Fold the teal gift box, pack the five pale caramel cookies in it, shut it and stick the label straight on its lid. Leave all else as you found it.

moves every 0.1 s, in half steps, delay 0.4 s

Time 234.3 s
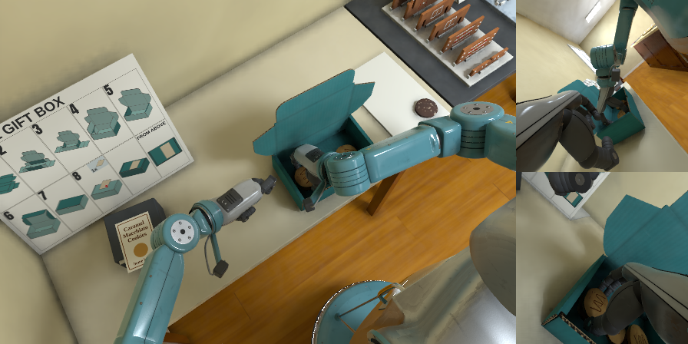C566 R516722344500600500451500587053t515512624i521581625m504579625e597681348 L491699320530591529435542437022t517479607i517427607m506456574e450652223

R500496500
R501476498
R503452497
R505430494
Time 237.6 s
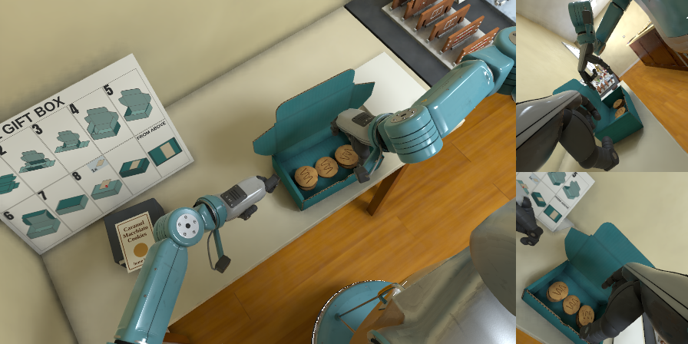C566 R535687344501600499451501587049t515503623i515591626m506543574e605652366 L492700321527593525431537437022t517479607i517427607m507456574e449652226

R493460518496500499500t500503498i500497498e504452501 L519508515489510517500
R493460518496500499500t500503500e503466500 L519508515489510517500
R492460519496500499500t500505500i500496499m500500499e501474498 L520508517489510517500
R492462519497500497500t500502500i500498500m500501500e503476500 L520508517487508515500
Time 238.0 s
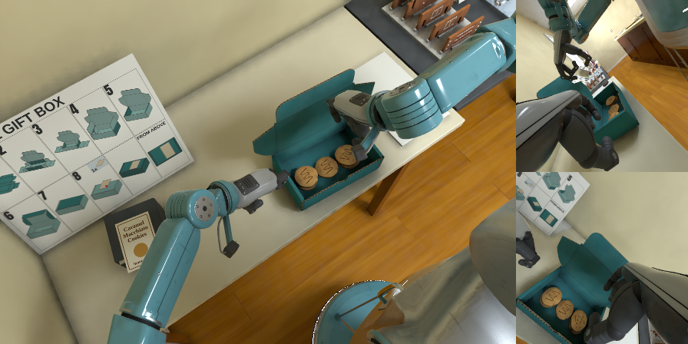C566 R534679348502600496451504587030t516516608i516578610m506543574e606639368 L495701323519597517425526439022t517479607i517427607m507456574e449652234

R492464519497500497500t500502499i500496499m500500499 L519510515489508514500
R491468521497500497500t500497500i500500501m501500500 L517516514491508514500
R487474525497500497500t500499500i500498500 L514520511491508514500
R486484527i500501500m500500501 L512522510491506511500
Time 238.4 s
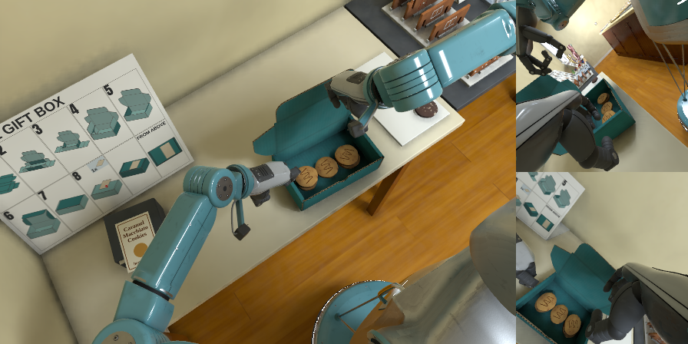C566 R532669352504600493451508587022t516521606i517573607m506543574e607631368 L499704327506600506417509444022t517479607i517427607m507456574e450651245

R484492529497500500500 L511524509494504508500
R484500529496500499500 L505524504
R484506529 L502524501
R484508529498500499500 L500522500
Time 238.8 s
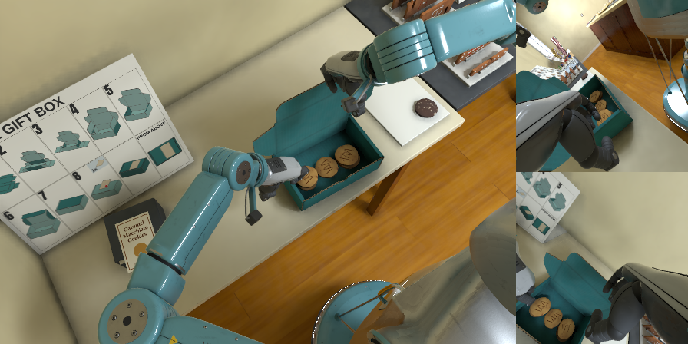C566 R530664356506599491451511587022t516520606i517571608m507543574e606627367 L502707329498600499414498449022t517479607i517427607m507456574e452651255

R484508529 L501518498e502502501
R484510526498500499500 L500516500
R488508521 L498518499
R493504512 Li499498503
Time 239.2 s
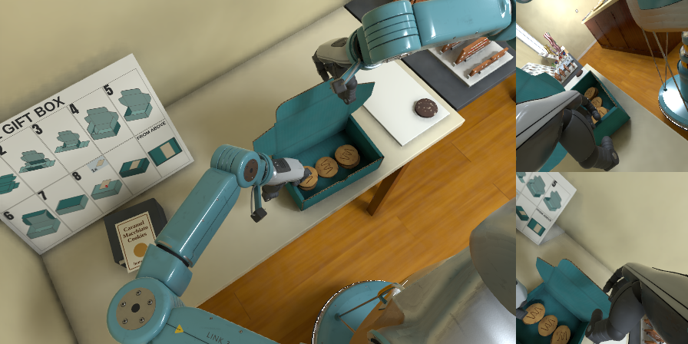C566 R527663363507599488451514586022t516521606i517572607m506543575e605627367 L503713330494600496414493450022t517479607i517427607m507456574e453652259

R496502505 Li499497504
hold
Li499496505
Li499495505
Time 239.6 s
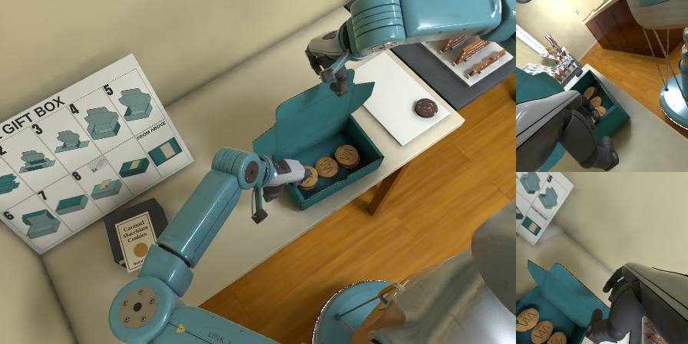C566 R524665368508599487452515586022t516521606i517572607m506543575e603628367 L504714331495600497413494450021t517479607i517430605m507456574e454653259

Li499495506
R499498502 L495516496497502503500
Li498494506
Li498493506
hold
Li498492506
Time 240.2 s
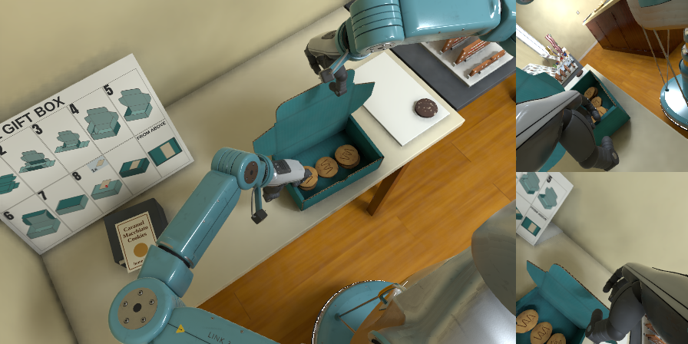C566 R524665368508599487452515586022t516521606i517572607m506543575e603629367 L504714331495600498413495450021t517479607i517430606m507456574e454653259

hold
R496518505494500498500 Li498491506
R492542509489500494500
R493556512489500494500 L497520497i498491506
R493558512 Li498490506
R494548511505500504500
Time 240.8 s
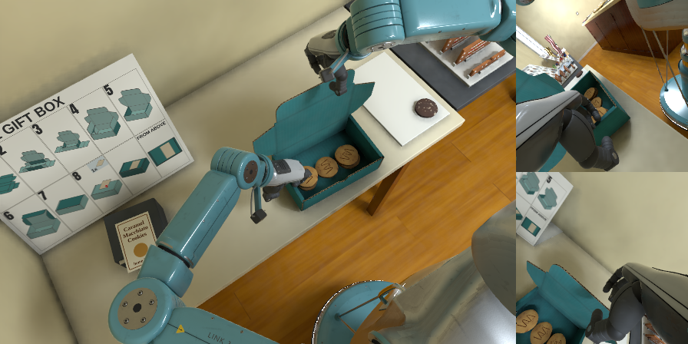C566 R524665368507599487452515586022t516521606i517572607m506543575e603628367 L503713331495600498413495451021t517479607i517429607m507456574e454653259

R496534507514500509500 Li498489506
R498524506523500513500e518508507
R496518505529500516500
R496516505532500518500
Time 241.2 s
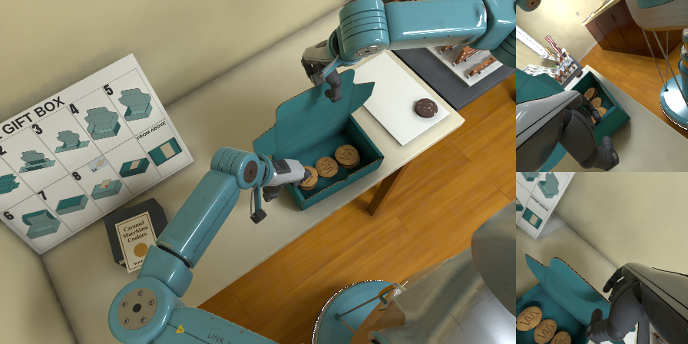C566 R523675370511598481452522585022t516521606i517572607m506543575e601634366 L504713331495600498413495451021t517479607i517429607m507456574e454653259

R497516503532500518500 Li497489506
R499510502532500518500 Li497488505
R500502500532500518500
R500500500533500517500t501501500
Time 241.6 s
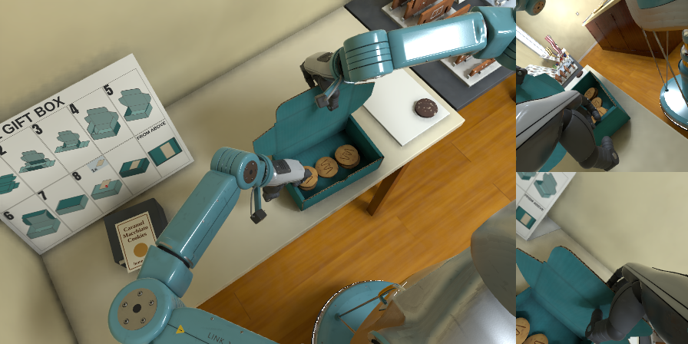C566 R522681371502600496451504587022t516521606i517572607m506543575e605637368 L503713331495600498413495451021t517479607i517429607m507456574e453653259

R500500500533500517500e501508498
R500502500533500520500m500499499
R500502500533502520500t501502500
R502504501533502520500
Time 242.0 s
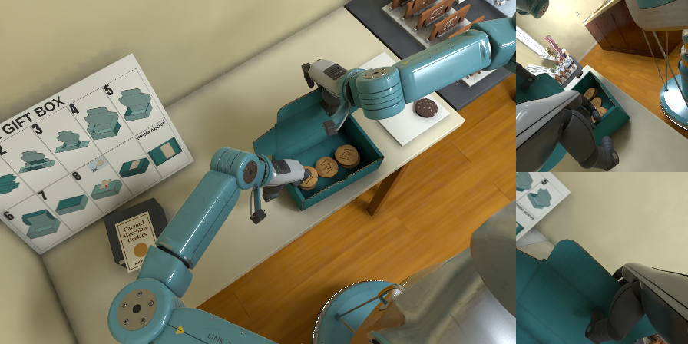C566 R521682372488597521452476585023t516520606i517572607m506544575e607640368 L503713330495600498413495451022t517479607i517428607m507456574e453653259

R500504500534500518500m500497499e490516497 Li497488506
R501504498534500518500
R500504500533502520500t501502501m501497498
R502504501533502520500m501497498
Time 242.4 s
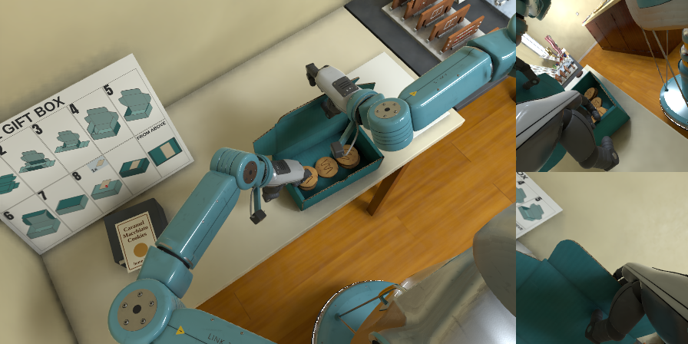C566 R521681372477588540456453577024t516520606i517572607m506546575e608643368 L503713330495600498413495451022t517479607i517428607m507456574e454653259

R501506498534502518500m501497497e479518491
R501508498536502519500m500497497
R501508498536502519500m500497497e487540487
R503508497534502518500t502502501e499558486
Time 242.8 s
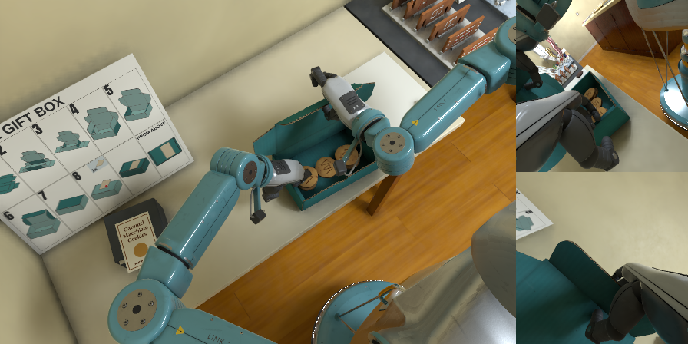C566 R521680372465570562466429561023t516521606i517572607m506545576e606646367 L503713330495600498413495451022t517479607i517428607m507456574e453653259

R503510497533502520500t502502502e504564483
R503510497533502520500t502501502e504560480
R503510497534502518500m500498499e501552480 Li497487506
R503510497531500515500e501546483
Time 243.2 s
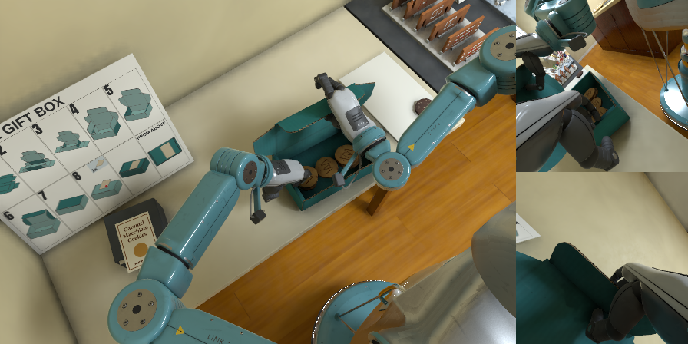C566 R522679371456547577477412541022t516522606i517572607m506544574e603652365 L503713330495600498413495451022t517479607i517428607m507456574e454653259

R501510498524500512500t502499501m500499500e506540484
R500508503515502507500t501498501e503528487
hold
Rt501497501m500499500
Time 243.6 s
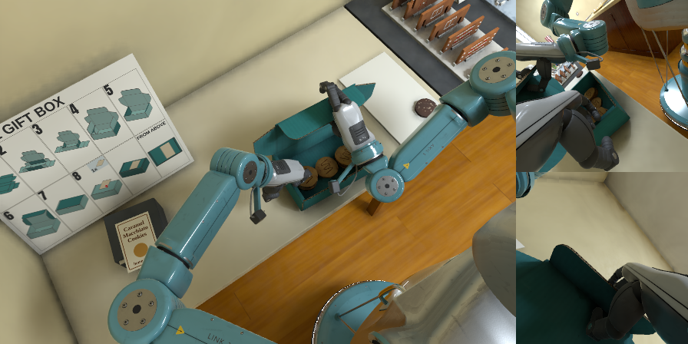C566 R523678369452521585490402519019t517523607i517572607m506543573e604664361 L503713330495600498413495451022t517479607i517428607m507456574e454653259

hold
Rt500497500
R496506507493502496500m500499500
R497504510485502490500e518510500
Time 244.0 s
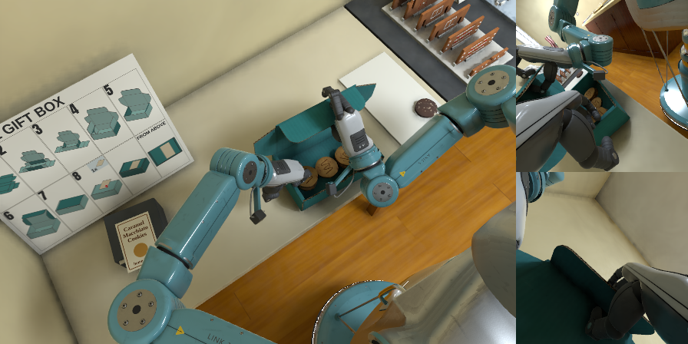C566 R523678368451509587496400507020t518523607i517572607m506543574e605669359 L503713330495600498413495451022t517479607i517427608m507456574e453653259

R497500510477502487500t499499500m500500501e531520500 Li497487505
R497500513471502484500t499500500e530516501
R496498515468500482500t499501499
R494498513467500480500
R495498509468500482500t500501500m500499501
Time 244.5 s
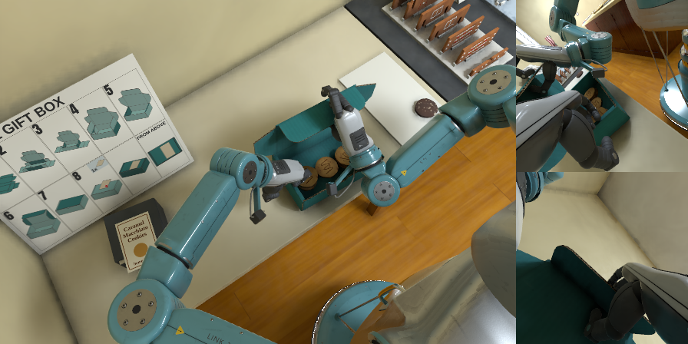C566 R523678368451515586493401513022t518520607i517572607m506543573e606670360 L503713330496600498413495451022t517479607i517427608m507456574e453653259

R496498507468500482500
R498498509468502482500
R499498507468500482500e498480509
R516490508470500483500
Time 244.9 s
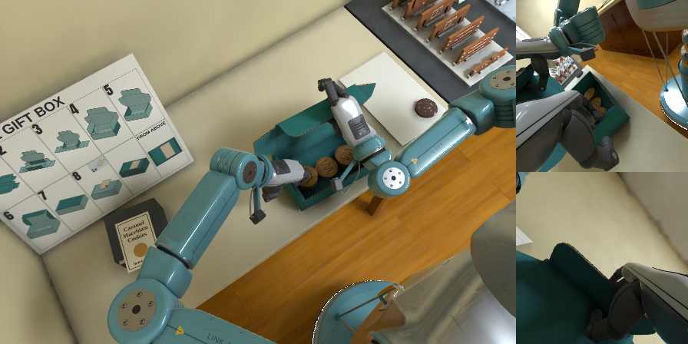C566 R523678370454537581482407532022t517521606i517572607m506544574e611671361 L503713330496600498413495451022t517479607i517427607m507456574e453653259

R542478512473500486500m500501500
R569480526482500490500
R587490543e598476516
R591498549497500500500e615474509
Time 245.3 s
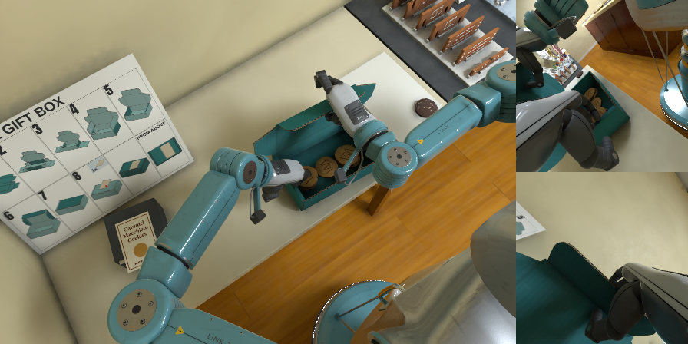C566 R522679371462561569470421554021t517521607i517572607m506543575e611668362 L503713330496600498413495451022t517479607i517427607m507456574e453653259

R589498550496500502500e619474497
R563500534496500502500e586480493
R526500516
hold
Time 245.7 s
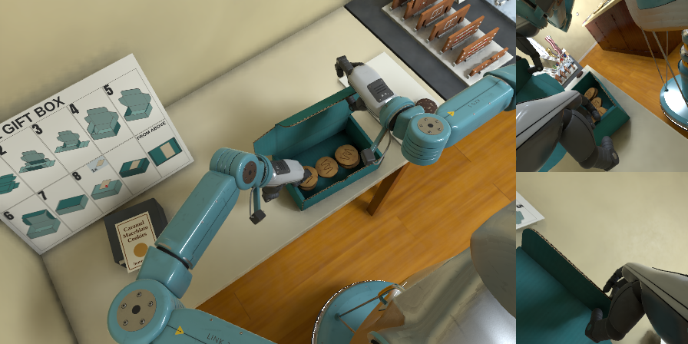C566 R536675375468575558463434565022t517522607i517572607m506544575e626663366 L503713330496600498413495451022t517479607i517427607m507456574e453653259

R497502503500500500500
R499502502
hold
Li497487506
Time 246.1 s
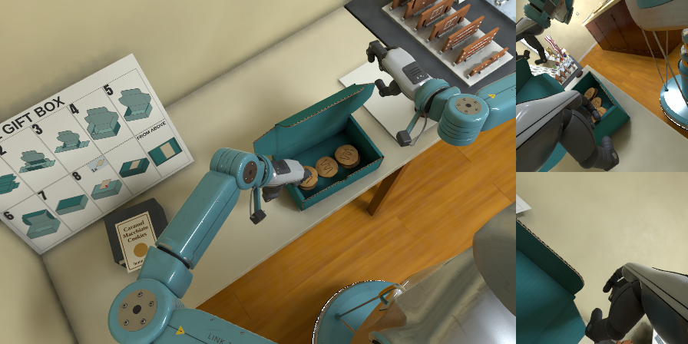C566 R550675382466576556464435567022t517522607i517572607m506544575e643658365 L503713330495600498413495451022t517479607i517427607m507456574e454653259

hold
R498504506
hold
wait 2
R503504505493498505500t499496500i499504500 L498490499t499504500i497483505
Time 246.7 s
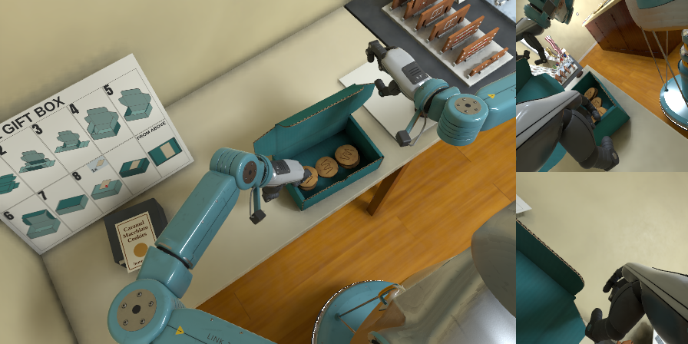C566 R550675382466575556464434566022t517522607i517572607m506544575e643659365 L503713330496600498413495451022t517479607i517427607m507456574e453653259

R511504509487496510500t498490505i498509505 L498464499496498502500t498509505i496474508
R515502510484496510500t499489509i499512510 L496458502495490493500t499511509i499481507
R516502508483496512500t499492508 L487464503494482482500t499508508i501501505
R515504510481494513500i500504505 L482480503492478475500i502511502
R515506513480494515500t499498502 L483490504490476474500t500502502
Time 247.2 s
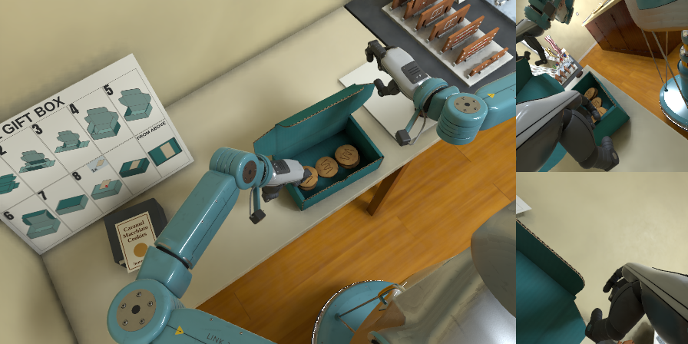C566 R549675382465576555465435567023t517521607i517573607m506544575e644659365 L503712330495600497413494451027t517480607i515420611m507456574e453652259

R518506512479494516500t500499501 L483492504490476474500
R518506512479494516500 L483492504492476472500t500501501i500502500
R518506512479494513500 L483494502492476472500
R518506512479494513500 L483496502490476474500
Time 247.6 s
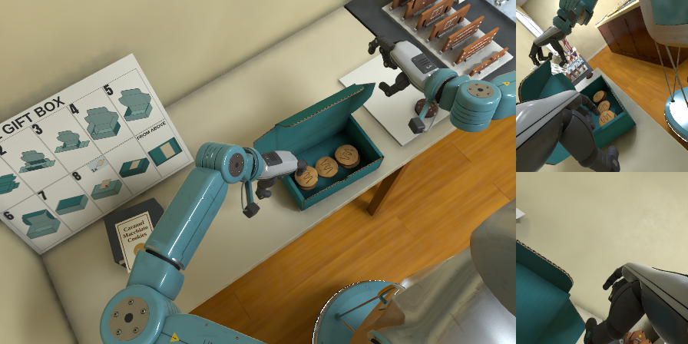C566 R553676384456579543468441574040t515510616i515585617m506544575e653657363 L501705331507599493419502442043t515490616i514410618m507456574e452651256

R518506512480496515500 L483496504490476474500
R518506512480496515500 L483496504493476474500e498506480
R515506513480494515500 L483496502493476474500
R515506513480494515500 L484496500490476474500
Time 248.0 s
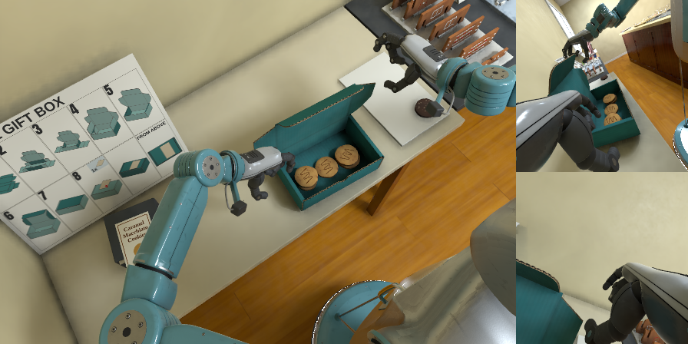C566 R556677386447579530470449581041t515509617i515585618m506544575e663654359 L499703331526596490430511429041t515491617i515414618m507456574e452654252

R517506511479494513500 L483496502490474474500
R518506512479494513500 L485494503492476472500
R517506511479494516500 L486496501492476472500
R517508511479494516500 L484496500492476472500
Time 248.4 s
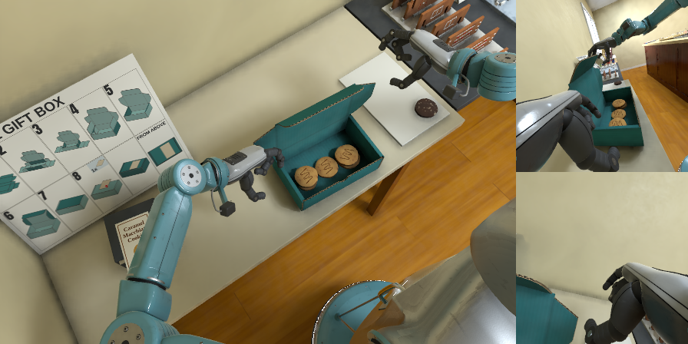C566 R559678388436576514472460587041t515509617i515585618m506544575e670651355 L496701332549587491450519416041t515492617i515415618m507456574e451655247

R515508510480494515500 L484496500492476472500
R514508511479494513500 L486496501492476475500
R506510508479494513500 L486496501492476475500
R501512506480496515500 L486496501492476472500
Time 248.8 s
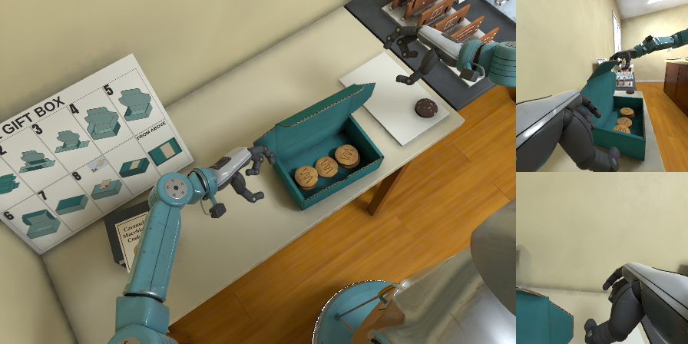C566 R563679390428569499472472592041t515509617i515585618m506544575e675648352 L493700333567574496471521407041t515492617i515415618m507456574e451658243

R497514503480494515500 L487498500492476472500e506522474
R494516501480494515500 L487496500492476472500e509528471
R492514501480494515500 L487496500492476472500e511530470
R490516500479494513500 L486496501490476474500e513528472
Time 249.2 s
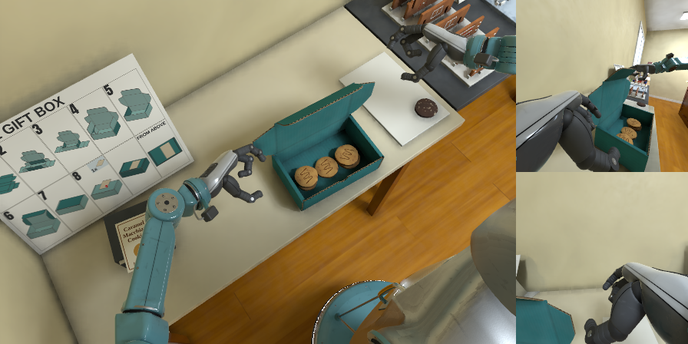C566 R565681392421560485470483594041t515509617i515585618m506544575e677646350 L490698333580560505492518402041t515492617i515415618m507456574e452661238

R490516500479496513500 L487496500490476474500e516526471
R492516501480496515500 L487496500492476472500e516526471
R492518501480494515500 L488498498493476474500e516526471
R492518501479494513500 L490498500493476474500e516524471
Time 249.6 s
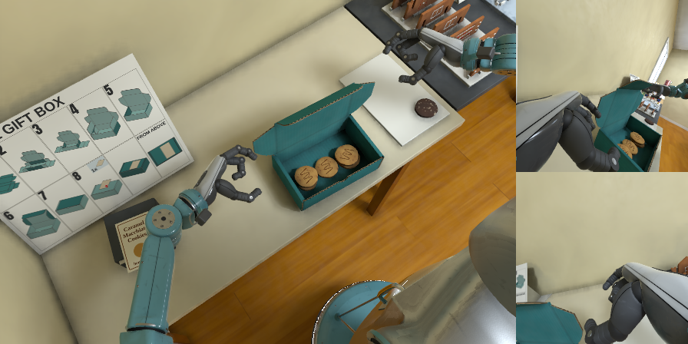C566 R564684392416547474467494594041t515509617i515585618m506544575e675646352 L488696334589543517514511402041t515492617i515415618m507456574e453666232

R491518498479494513500 L489496501492476472500e514518473
R491518498479494513500 L490494500492476472500e513516475
R490518500479494513500 L490494500492476472500e513512475
R490518500479494513500 L489496504492476475500e508506484
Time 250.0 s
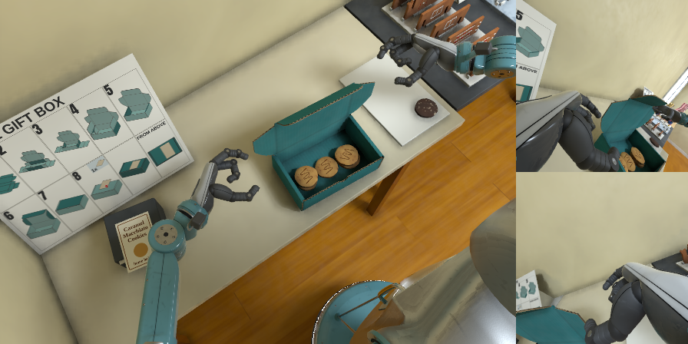C566 R561686391413533464464505593041t515509617i515585618m506544575e670640357 L485695334591526531532500405041t515492617i515415618m507456574e456671226

R491516498481496513500 L489498530492484478500
R491514498484496510500 L488500555497496482500
R492512501487496510500 L491500565499504489500
R494510501488498508500 L494502555499506494500
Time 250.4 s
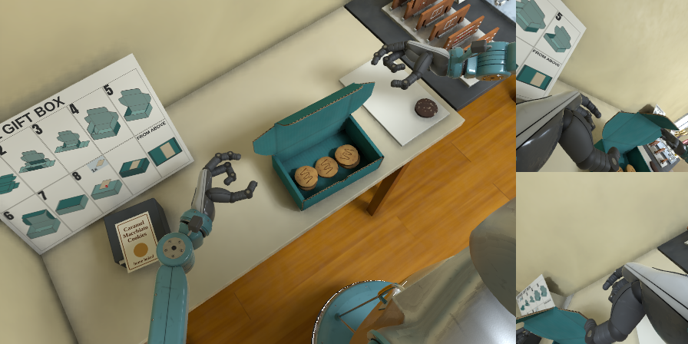C566 R559689391412517456458515590041t515509617i515585618m506544575e664640361 L482693335588510547548486413041t515492617i515415618m507456574e459675220

R498506499 L497500532500504500500
R498500499499500502500
L500500500500500500500
hold
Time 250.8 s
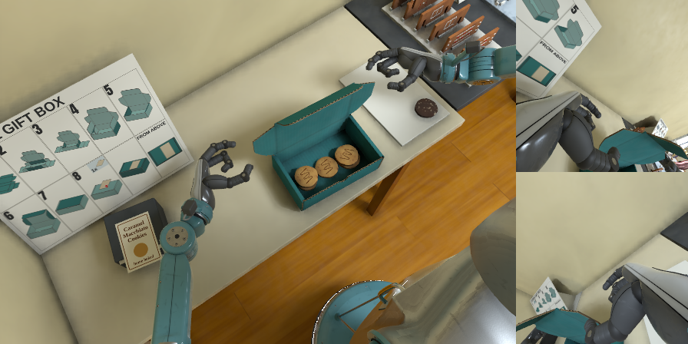C566 R557692390413503451453523585041t515509617i515585618m506544575e659643363 L480692344586500551549476416041t515492617i515415618m507456574e460678229

hold
hold
hold
R501500498
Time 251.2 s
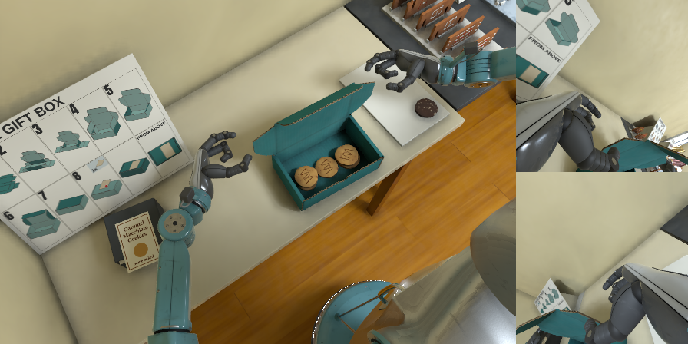C566 R557692390413500451453524585041t515509617i515585618m506544575e658644363 L480692348587500549548476415041t515492617i515415618m507456574e461679233

R503500497
hold
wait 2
R476500491 L519500515
R453500479 L540500530
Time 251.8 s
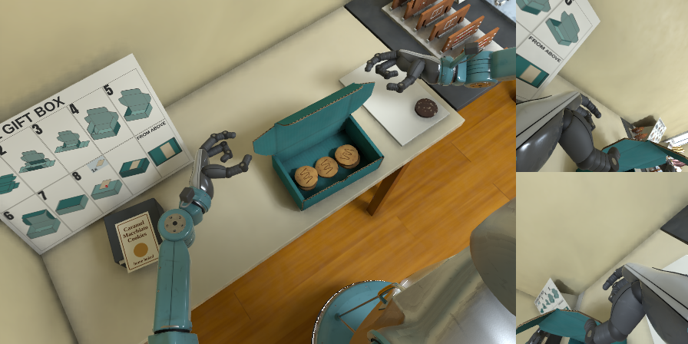C566 R557692390413500451453524585041t515509617i515585618m506544575e658644363 L480692348587500549548476415041t515492617i515415618m507456574e461679233

R443500479498502499500 L550500536499498502500
R444500483498504499500 L549500535499496502500
R446500484501506498500 L547500531499494502500
R449500486501510498500 L544502528499492502500
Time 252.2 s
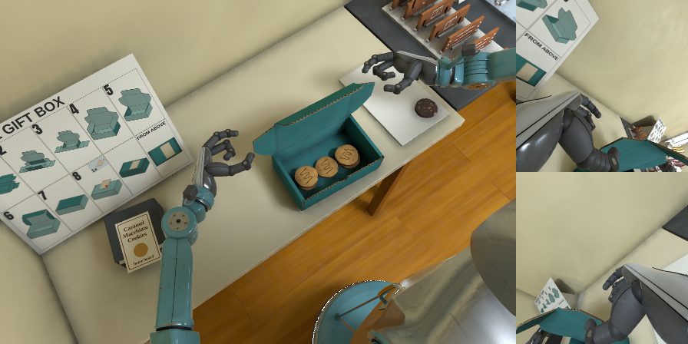C566 R554692388413500451453524585041t515509617i515585618m506544575e657644364 L483692351587500549548476415041t515492617i515415618m507456574e461679234

R462500489503514497500 L535500524497486503500
R475498490503518497500 L524498518497482503500
R482498490503520497500 L517496511499480504500e471444526
R488498490504522495500 L512498505498476506500e476442527
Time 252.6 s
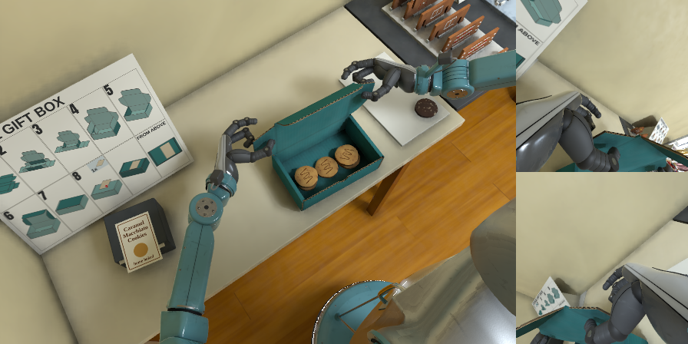C566 R542692385411501454456524586041t515509617i515585618m506544575e652649365 L493693358585501552551476417041t515492617i515415618m507456574e461679241

R495500493504528493500 L506500499495472506500e480448525
R503500497505534491500 L499500494495468506500
R510502498505536491500 L498500490494464508500
R513500497505536491500 L497498487495464509500
